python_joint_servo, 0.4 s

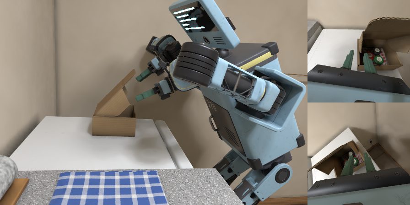R joints 146 35 -87 137 71 -104 124, 450 -139 1059, 73 -14 -67, -35 -91 -20, 30. L joints 140 25 -99 139 43 -98 100, 471 61 1016, 88 -7 -48, -16 -97 -15, 30. Torso joints 351. Base. Camera 576 923 1225, -18 -95 -25, -98 16 9
right.servo_j([2.543, 0.603, -1.527, 2.394, 1.242, -1.818, 2.162])
right.gripper.move(0.030)
left.servo_j([2.446, 0.436, -1.729, 2.431, 0.749, -1.709, 1.746])
left.gripper.move(0.030)
torso.move(0.351)
base.move(0.000, 0.000, 0.000)

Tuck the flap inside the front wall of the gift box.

right.servo_j([2.624, 0.607, -1.402, 2.126, 1.580, -1.895, 2.105])
left.servo_j([2.581, 0.592, -1.677, 2.456, 0.914, -1.509, 1.370])
